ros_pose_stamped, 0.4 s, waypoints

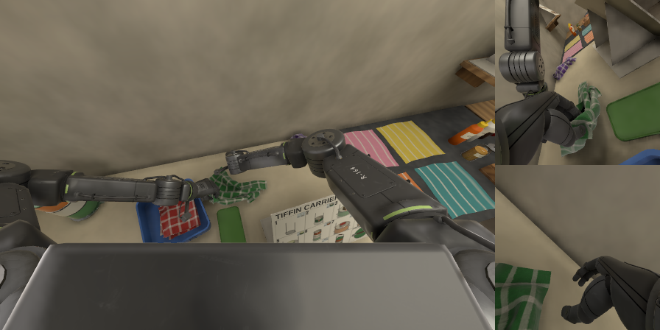R 510 77 860, 1 0 -100, 97 26 1, 42, tips 13 12 104, 20 66 105, 5 66 105, -8 34 55, -18 33 50. L 330 138 927, 0 0 -100, -56 83 0, 0, tips 13 -36 102, 19 -48 104, 5 -47 104, -8 -36 47, -18 -35 43. Base. Head 0 60. Camera 121 2 1539, 50 0 -87, 0 -100 0
right_pose: {position: {x: 0.5099, y: 0.0774, z: 0.8604}, orientation: {x: 0.609, y: 0.793, z: 0.004, w: 0.001}}
right_gripper: {position: 0.0416}
right_thumb: {thumb_x: 0.0126, thumb_y: 0.0121, thumb_z: 0.1044}
right_index: {index_x: 0.0199, index_y: 0.0663, index_z: 0.1053}
right_middle: {middle_x: 0.0050, middle_y: 0.0664, middle_z: 0.1049}
right_ring: {ring_x: -0.0080, ring_y: 0.0336, ring_z: 0.0551}
right_little: {little_x: -0.0179, little_y: 0.0329, little_z: 0.0498}
left_pose: {position: {x: 0.3297, y: 0.1376, z: 0.9272}, orientation: {x: 0.291, y: -0.957, z: 0.001, w: 0.000}}
left_gripper: {position: 0.0000}
left_thumb: {thumb_x: 0.0129, thumb_y: -0.0363, thumb_z: 0.1022}
left_index: {index_x: 0.0193, index_y: -0.0483, index_z: 0.1042}
left_middle: {middle_x: 0.0054, middle_y: -0.0473, middle_z: 0.1039}
left_ring: {ring_x: -0.0081, ring_y: -0.0358, ring_z: 0.0473}
left_little: {little_x: -0.0182, little_y: -0.0347, little_z: 0.0428}
base: {forward: 0.0000, left: 0.0000, turn_left: 0.000}
head: {pan: 0.000, tilt: 1.046}

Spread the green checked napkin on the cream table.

right_pose: {position: {x: 0.5073, y: 0.0891, z: 0.8589}, orientation: {x: 0.580, y: 0.814, z: 0.003, w: 0.002}}
right_gripper: {position: 0.0414}
right_thumb: {thumb_x: 0.0126, thumb_y: 0.0122, thumb_z: 0.1044}
right_index: {index_x: 0.0199, index_y: 0.0661, index_z: 0.1053}
right_middle: {middle_x: 0.0050, middle_y: 0.0662, middle_z: 0.1049}
right_little: {little_x: -0.0177, little_y: 0.0329, little_z: 0.0499}
left_pose: {position: {x: 0.3297, y: 0.1376, z: 0.9273}, orientation: {x: 0.291, y: -0.957, z: 0.001, w: 0.000}}
left_thumb: {thumb_x: 0.0146, thumb_y: -0.0465, thumb_z: 0.0980}
left_index: {index_x: 0.0184, index_y: -0.0423, index_z: 0.1020}
left_middle: {middle_x: 0.0045, middle_y: -0.0419, middle_z: 0.1017}
left_ring: {ring_x: -0.0082, ring_y: -0.0352, ring_z: 0.0475}
left_little: {little_x: -0.0179, little_y: -0.0348, little_z: 0.0427}
base: {forward: -0.0001, left: 0.0000, turn_left: 0.000}
head: {pan: 0.002, tilt: 1.046}
